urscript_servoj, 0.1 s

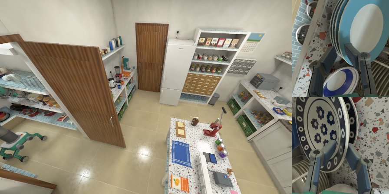R joints 135 8 32 119 -101 -55 46, 521 -222 1093, 51 -36 -78, -64 45 -62, 17. L joints 132 15 38 118 -98 -60 40, 514 215 1092, 46 32 -83, 68 48 56, 17. Torso joints 437. Base. Camera -640 -2677 2341, 76 7 -65, 10 -99 2
servoj([2.3641, 0.1423, 0.5509, 2.0706, -1.7554, -0.9577, 0.7987]) # right
rq_move(217) # right
servoj([2.3047, 0.2533, 0.6586, 2.0590, -1.7187, -1.0429, 0.7068]) # left
rq_move(217) # left
set_torso([0.437])
set_base([0.000, 0.000, 0.0000])

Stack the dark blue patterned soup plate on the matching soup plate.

servoj([2.3842, 0.1084, 0.5696, 2.1130, -1.7652, -0.9876, 0.8652]) # right
servoj([2.3404, 0.2201, 0.6948, 2.1316, -1.7223, -1.1034, 0.7901]) # left
set_torso([0.439])
